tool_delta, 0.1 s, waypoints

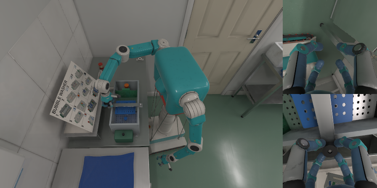R -244 901 571, 2 100 0, -80 1 -60, 28, tips 0 -20 122, 20 0 122, 0 21 122, -21 0 122. L 157 1469 303, -48 88 5, -39 -16 -91, 40, tips 0 27 123, 26 0 123, 0 -26 123, -26 0 123. Base. Camera 1883, -1 81 59, 100 1 0

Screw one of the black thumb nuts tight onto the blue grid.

R500500500500500500510t500493501i507500501m500506501r494500501 L501500500501499500499t500500499i500500500m500500500r500500500 B499500500
